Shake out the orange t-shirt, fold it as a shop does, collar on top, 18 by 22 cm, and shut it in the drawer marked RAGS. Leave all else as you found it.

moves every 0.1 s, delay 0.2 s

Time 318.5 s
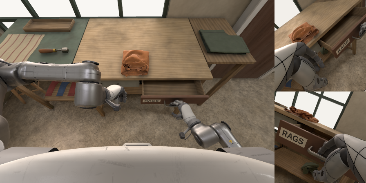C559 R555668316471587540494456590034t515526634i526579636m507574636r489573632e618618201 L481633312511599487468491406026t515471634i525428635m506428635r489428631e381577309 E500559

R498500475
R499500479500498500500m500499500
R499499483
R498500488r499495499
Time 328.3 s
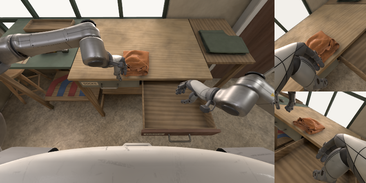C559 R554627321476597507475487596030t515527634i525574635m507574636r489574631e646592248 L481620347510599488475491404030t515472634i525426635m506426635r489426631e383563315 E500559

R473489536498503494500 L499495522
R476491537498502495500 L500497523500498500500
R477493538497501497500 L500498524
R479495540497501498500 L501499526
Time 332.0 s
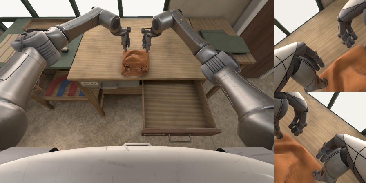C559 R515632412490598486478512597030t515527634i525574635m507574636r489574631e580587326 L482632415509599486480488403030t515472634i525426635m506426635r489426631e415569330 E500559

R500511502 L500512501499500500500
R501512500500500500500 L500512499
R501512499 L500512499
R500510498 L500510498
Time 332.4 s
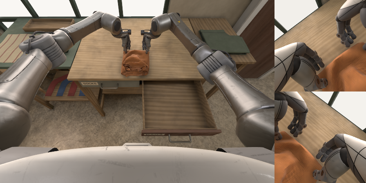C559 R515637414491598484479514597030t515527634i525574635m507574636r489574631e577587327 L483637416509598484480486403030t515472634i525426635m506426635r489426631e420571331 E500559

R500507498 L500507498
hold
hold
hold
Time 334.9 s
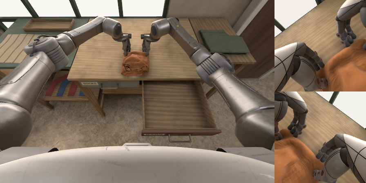C559 R515642414491598484479514597030t515528634i525574635m507574636r489574631e576589326 L483642416509598484480486403030t515472634i525426636m506426635r489426631e421574331 E500559

R500500499 Lt500500501
R500501499
hold
Li499500500
Rt500500501 Lt500501500
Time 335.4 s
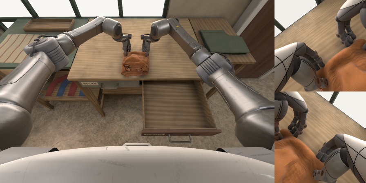C559 R515643414491598484479514597030t515528634i525574635m507574636r489574631e576589326 L483642416509598484480486403029t515472635i526426635m506426635r489426631e421574331 E500559

hold
Rm499499500 Lt500498499i500499500m500499500
Rt501504500i500496500m499495500r500496500 Lt501494500i500503501m500503501r500503500
R500500498t501507500i500495500m500494500r500495500 Lm500504501r500505500
R500501498i500495500m500494500r500495500 Lt501495500i500505500m500505500
Rt501507500i500494500m500494500r500495500 Lt501493499i500507499m500506499r500505500
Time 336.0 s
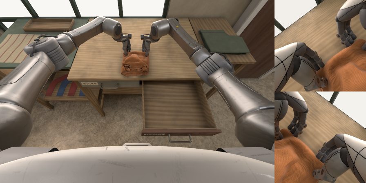C559 R515643414491598484479514597026t515529635i525572636m506571636r489572631e576589326 L483642416509598484480486403027t515470635i525427636m506428636r489427631e421574331 E500559

Rt501507500i500494500m500494500r500495500 Lt501493499i500507499m500506499r500505500
Rt501508499i500494499m500494499r500495500 L500502499i500506500m500505500r500505500
R500501499t502509499i500494500m500493499r500495500 Lt501495500i500505500m500504500r500505500
Rt501504499i500494500m500494500r500495500 Lt501494500i500505500m500505500r500505500
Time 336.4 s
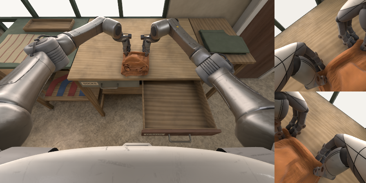C559 R515643414491598484479514597014t516534636i525566636m506564636r489565631e576589327 L483642416509598484480486403016t516466635i525434635m506434635r489434631e421574331 E500559

Ri499494500m500494500r500495500 L499501499t500499500i500506500m500505500r500505500
Ri499493499m500493499r500494500 Lt500499499i500506500m500505500r500505500
Ri500493499m500493499r500494500 Li500507500m500506500r500505500
Ri500493499m500493499r500494500 Li500507499m500506499r500505500
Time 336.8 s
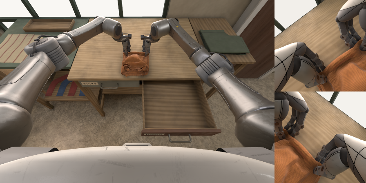C559 R515643414491598484479514597008t516534636i525559636m507558637r489558632e576589327 L483642416509598484480486403010t516466635i525440636m507439636r489441631e421574331 E500559

Rt501506499m500497499 Li499507498m500507499r500506500
Rt502519495i497492497m499494497 Lm500507499
Rt504531490i496486494m499491495 Lt501489498i499504499m500503499
Rt505537485i495482492m499488494 Lt503477493i498509496m499505496
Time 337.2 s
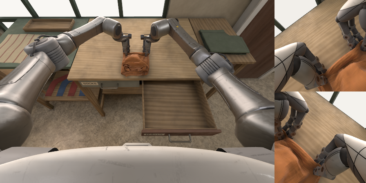C559 R515643414491598484479514597006t516534636i526555636m507555637r489552632e576589326 L483642416509598484480486403006t515468635i525448635m507444636r489446632e421574331 E500559

Rt505536485 Lt504466488i496515493m499508495
Rt505536485 Lt504466486i495517492m499510495
Rt505537485m498486494 Lt504467486
R500501499t505537484m498486493 Lt504467487
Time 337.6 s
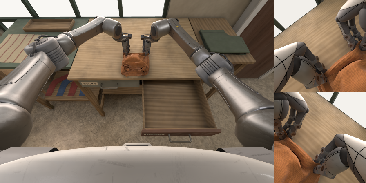C559 R515643414491598484479514597002t516536636i528553635m507556637r489552632e576589327 L483642416509598484480486403003t516465635i525447635m507444636r489447632e421574331 E500559

Rt505537484 Lt504467486
Rt505537485 Lt504467486
Rt505537485 Lt504467486m499511494
Rt505537485 Lt504467486
Rt505537484 Lt504467486
Rt505537484 Lt504467486
Rt505537484 Lt504467486
Rt505537484 Lt504467486
Rt505537484 Lt504467486
Rt505537484 Lt504467486
Rt505537484 Lt504467486
Rt505537484 Lt504467486
Rt505537484 Lt504467486
Rt505537484 Lt504467486
Rt505537484 Lt504467486
Rt505537484 Lt504467486
Rt505537484 Lt504467486
Rt505537484 Lt504467486
Rt505537484 Lt504467486
Rt505537484 Lt504467486
Rt505537484 Lt504467486
Rt505537484 Lt504467486
Rt505537484 Lt504467486
Rt505537484 Lt504467486
R501498498t505537484 L500499498t504467486
R501493497t505537484 L499494497t504467486
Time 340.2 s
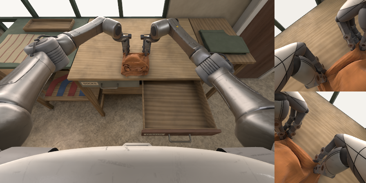C559 R515643414491598484479514597001t516537636i529553635m502554637r489550631e576589327 L483642416509598484480486403002t516464635i524447635m506444636r489447632e421574331 E500559

R501486496t505537484 L499487495501500501500t504467486
R501479495t505537484 L499479493t504467486
R501474492t505537484 L500474491501500500500t504467486
R500473490501500500500t505537484 L500474490501500499500t504467486
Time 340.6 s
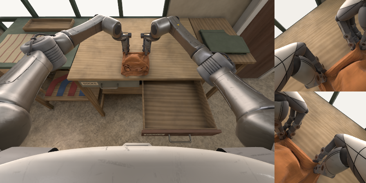C559 R515639413491598484479514597001t516537636i529553635m502554637r489550631e577588326 L483639414509598484480486403002t516464635i524447635m506444636r489448632e419573330 E500559

R500475489502500501500t505537484 L499476490502500500500t504467486
R500476489502500501500t505537484e508498499 L500476489502500500500t504467486
R501476489502500500500t505537484e507498499 L500475488502500500500t504467486
R501475488502500500500t505536484 L500476488502500499500t504467486
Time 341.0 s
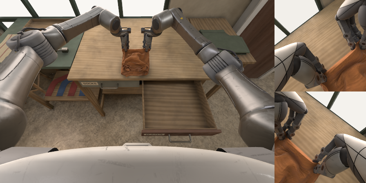C559 R515629409490599486479511597001t516537636i529553635m502554637r489550631e582586326 L483629411509599487480489403002t516464635i524447635m506444636r489448632e413568330 E500559

R500476488t505536484 L500476488t504467486
R500476488501500501500t505536484 L499476488501500500500t504467486
R500476488502501501500t505536484 L500476487502499500500t504467486
R500477486t505536484 L500477487t504467486
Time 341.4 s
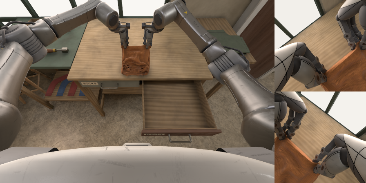C559 R515618405490599489479508597001t516537636i529553635m502554637r489550631e588584326 L483618406510599490480492402002t516464635i524447635m506444636r489448632e406561329 E500559

R501478485502500500500t505536484 L500478485502500499500t504467486
R500478485502500500500t505536484e506497499 L500478484t504467486
R500479484502500500500t505536484e505498499 L500478484502500500500t504467486
R500479484t505536484e505497499 L500479484502500500500t504467486
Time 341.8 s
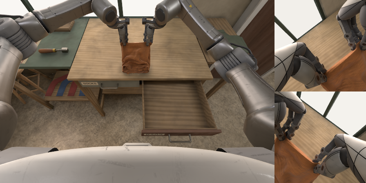C559 R515610400489599493480505598001t516537636i529553635m502554637r488550631e591582326 L483611401511599493481495402002t516464635i524447635m506444636r489448632e403558328 E500559

R501479484502500500500t505536484 L500479484502500500500t504467486
R500478484502500501500t505536484 L500479484502500500500t504467486
R500478484502500501500t505536484 L500479484t504467486
R500478484t505536484 L500478484501500499500t504467486
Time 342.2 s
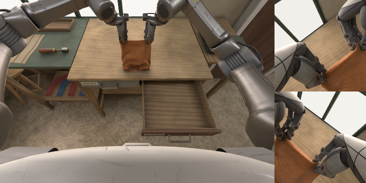C559 R515602394489599496480502598001t516537636i529553635m502554637r488550631e594580325 L483602395511599496481499402002t516464635i524447635m506444636r489448632e398553326 E500559

R500478486501500500500t505536484 L500477485t504467486
R501477487t505536484 L500477487501500500500t504467486e498493499
R500476489t505536484 L501477489t504467486
R500476489t505536484 L500476489t504467486
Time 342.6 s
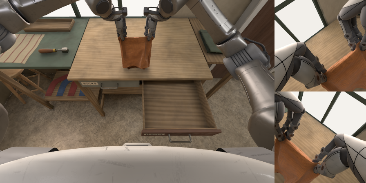C559 R515593388488599498480500598001t516537636i529553635m502554637r488550631e597577325 L483593390512599498481501402002t516464635i524447635m506444636r489448632e395548325 E500559

R500478491t505536484 L500477491t504467486
R501483492t505536484 L500483492t504467486
R501489495t505536484e497497501 L500490495t504467486
Rt505536484 L500496497t504467486
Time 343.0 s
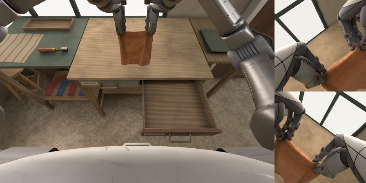C559 R515583385488599498480500598000t516537636i529553635m502554637r488550631e598571327 L483583386512599499481501402002t516464635i524447635m506444636r489448632e393543324 E500559

Rt505536484 L500499499t504467486
Rt505536484 Lt504467486
Rt505536484 Lt504467486
Rt505536484 Lt504467486
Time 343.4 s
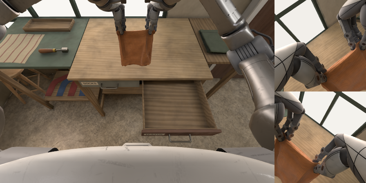C559 R515582384488599498480500598000t516537636i529553635m502554637r488550631e597571327 L483583385512599498481501402002t516464635i524447635m506444636r489448632e393542324 E500559

Rt505536484 Lt504467486
Rt505536484 Lt504467486
Rt505536484 Lt504467486
Rt505536484 Lt504467486
